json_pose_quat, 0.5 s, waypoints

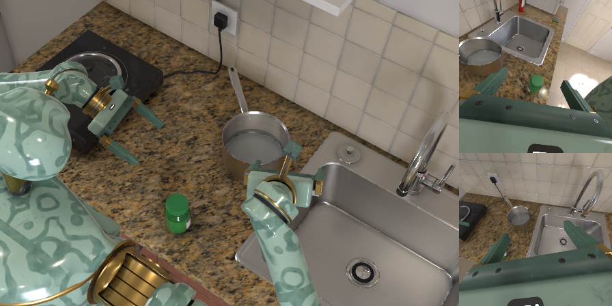R 396 -317 408, 79 23 -57, 37 -92 13, 110. L 382 31 248, 16 -85 -50, -98 -20 3, 110. Camera -279 -588 1391, 52 31 -80, 57 -82 5
{"right": {"position": [0.396, -0.317, 0.408], "rotation": [0.028, -0.863, -0.198, -0.464], "gripper": 0.110}, "left": {"position": [0.382, 0.031, 0.248], "rotation": [0.325, 0.675, -0.544, 0.377], "gripper": 0.110}}

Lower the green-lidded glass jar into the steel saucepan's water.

{"right": {"position": [0.396, -0.317, 0.407]}, "left": {"position": [0.362, -0.029, 0.145], "rotation": [0.285, 0.702, -0.537, 0.371]}}
